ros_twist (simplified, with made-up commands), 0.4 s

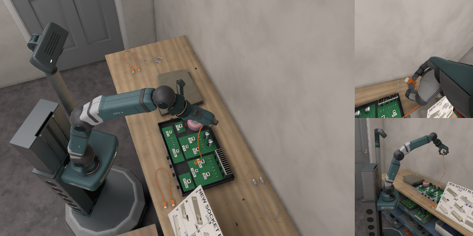R 605 151 487, 15 34 -93, 98 -19 8, 4, tips 18 31 109, 18 57 110, 6 45 63. Base. Camera 674 -448 1410, -16 53 -83, 96 30 0

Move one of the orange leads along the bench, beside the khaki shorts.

twist: {linear: {x: -0.237, y: 0.026, z: -0.030}, angular: {x: -0.14, y: 0.45, z: 0.20}}
gripper: {position: 0.000}
thumb: {thumb_x: -0.005, thumb_y: -0.001, thumb_z: 0.001}
index: {index_x: 0.000, index_y: -0.002, index_z: -0.003}
middle: {middle_x: 0.000, middle_y: 0.000, middle_z: 0.000}
cmd_vel: {linear: {x: 0.000, y: 0.000}, angular: {z: 0.000}}
